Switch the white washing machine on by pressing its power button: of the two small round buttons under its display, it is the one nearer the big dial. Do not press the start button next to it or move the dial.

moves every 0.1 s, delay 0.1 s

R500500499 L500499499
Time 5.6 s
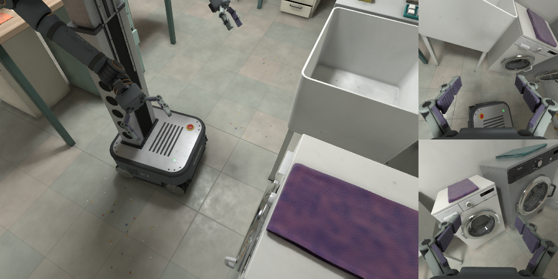C555 R458653366562528426422530446106e368581428 L527654496555561443459460418106e452569575

R500503499 L500502499e500503500
R500509499e500510500 L500509500e500510500
R500519500e500518500 L500519500e498520499
R500527500e501526500 L500528500e494529497
R500532500e501530499 L500532499e492535496
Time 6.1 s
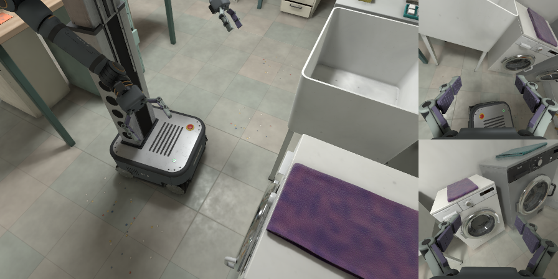C555 R458655366562528426422530446106e368584428 L527656496555561444459461418106e452571575

R500531499e501530499 L500531498e494535496
R500526499e499527500 L500526498e502527501
R500518499e498520501 L500517499e508516505
Le508506505
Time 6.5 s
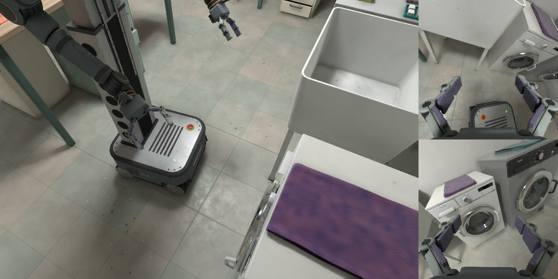C555 R458665366562528426422530446106e368593428 L527667496555561444460460418106e450583574

hold
hold
hold
hold
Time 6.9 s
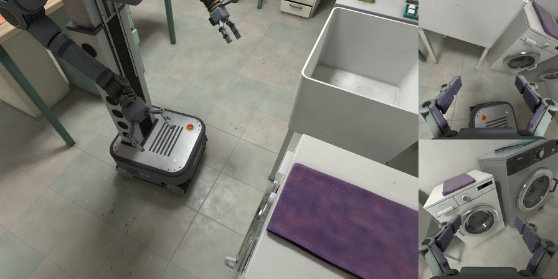C555 R458668366562528426422530446106e368596428 L527669496555561443459460418106e452584575

R501501498501500500460
R506505492504502498460
R514509483507505495460
R522514474511508493460
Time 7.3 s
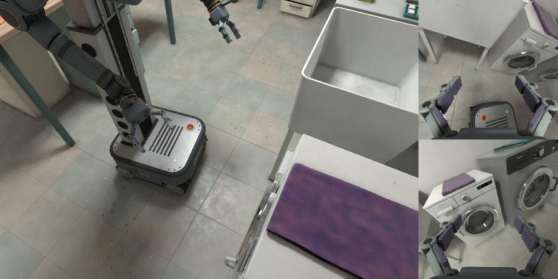C555 R459669364561529426421533448095e368598426 L526669496555561443460460418106e452584575

R529517469514510491460
R533518467516511490460
R535518466517511490460
R536518466518511490460
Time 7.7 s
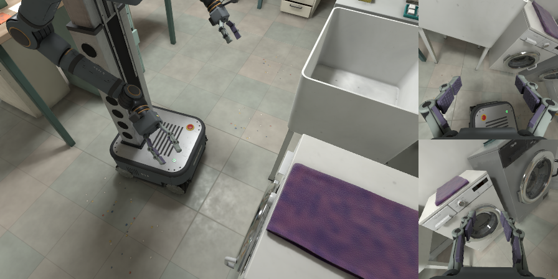C555 R468674355557534425421547462046e372606419 L527669496555561443459460418106e452584575

R537518466519511490462
R538518465520511491500
R539518465520511491500
R540518464521511492500
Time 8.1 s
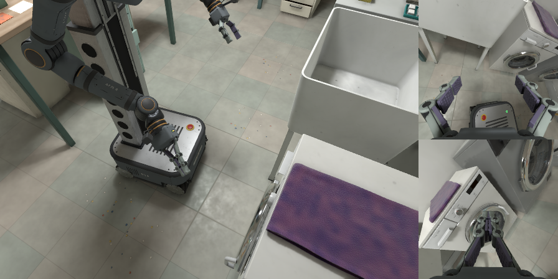C555 R480680343552543426424562483000e381615408 L527669496555561443459460418106e452584575

R540519464521511492500
R540518464522511493500
R539518464522511493500
R539516464522511494500
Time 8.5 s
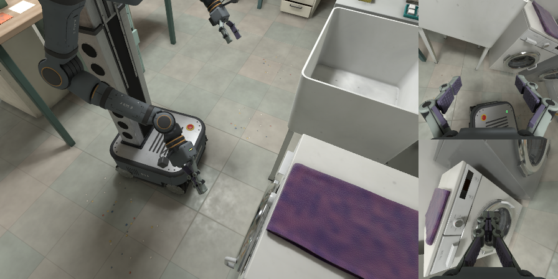C555 R493687331547555431429570507000e394622396 L527669496555561444460460418106e452584575

R538516463522511494500
R538514463522511494500
R538513463522511493500
R536510465521511493500
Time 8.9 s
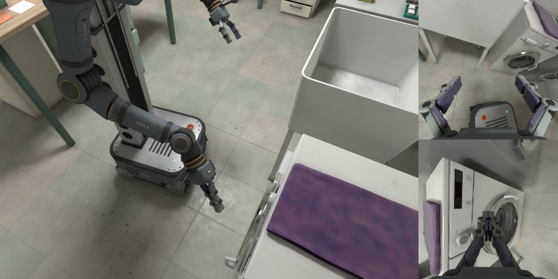C555 R508693318543569442438569536000e414625381 L527669496555561444460461418106e452584575

R534508467520510492500
R529506472517509493500
R524504478514508494500
R515502486509505496500
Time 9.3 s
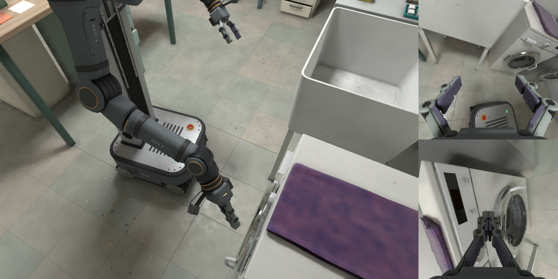C555 R518696308544576451447565555000e425623374 L527669496555561444460461417106e452584575

hold
hold
L499499500
hold
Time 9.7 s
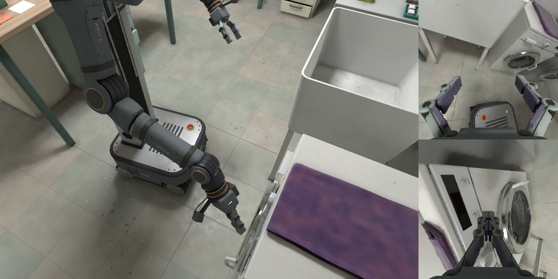C555 R520696306544577455451563560000e431622372 L527669496555561444460461418106e452584575

hold
hold
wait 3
R499499501
hold
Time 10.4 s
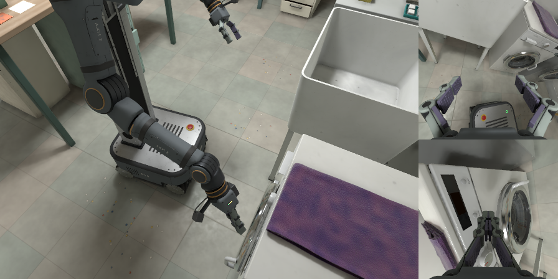C555 R520696306544577455451563560000e431622372 L527669496555561444460460418106e451584575

hold
hold
R506503493503502499500
R513506486506504498500
R518506483509505497500
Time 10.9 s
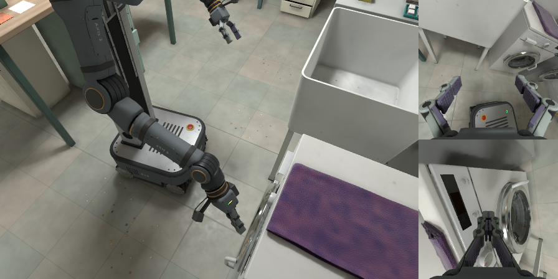C555 R521696306544578455451563560000e432622372 L527669496555561444459461418106e451584575

R517504486509505498500
R514500490506504498500
R510498493
R508498495
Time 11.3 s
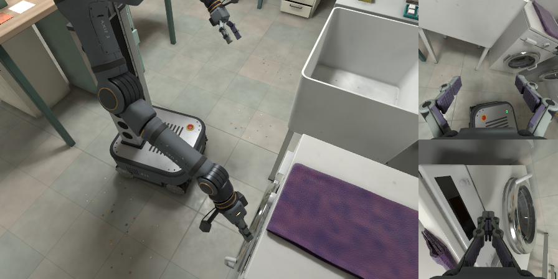C555 R526698300544580460456558569000e443618368 L527669496555561444460461417106e451584575

R507499496
R505499497
R504499498500500500500
hold
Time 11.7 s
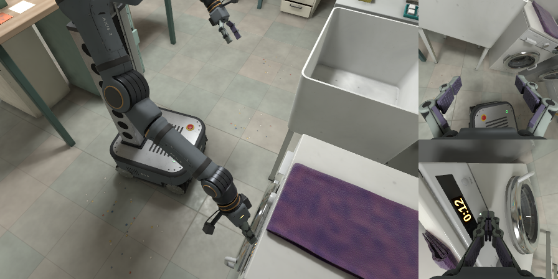C555 R528698299544581460457558570000e447616367 L526669496555561443459460418106e451584575

hold
hold
R494499503500500499540
R484499508499500499540
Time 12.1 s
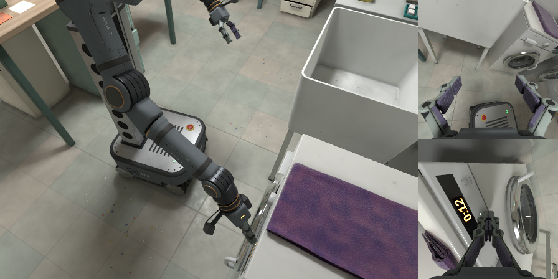C555 R528698299543581460457557570000e447616367 L527669496555561444460460418106e452584575

R469498516499500498540
R456496524498500498540
R449494529498500497540
R449492529498500497540
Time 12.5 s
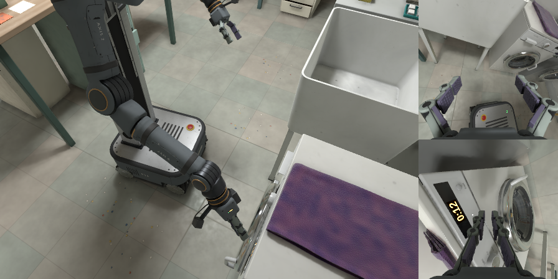C555 R519698304545580459458559569021e434620369 L527669496555561444460461418106e451584575

R457493525498499498540
R468494518499499498540
R481496511499499499540
R490498506500500499536
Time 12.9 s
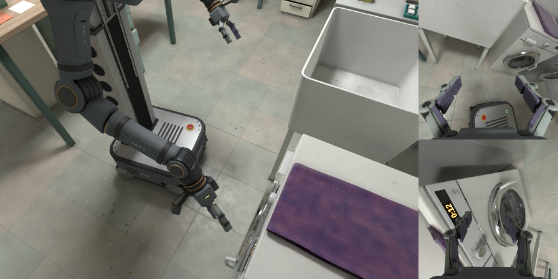C555 R506696312547578457459562568077e414621371 L527669496555561443459460418106e451584575

R496499503
hold
hold
hold
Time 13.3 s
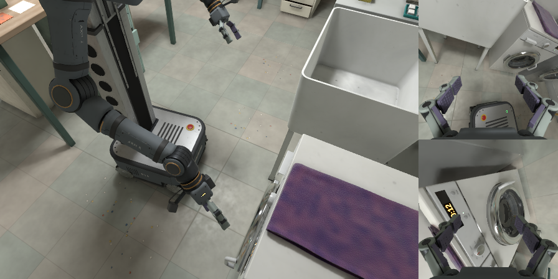C555 R504695313547577457460562568106e411620371 L527669496555561444460461418106e452584575

hold
hold
hold
hold
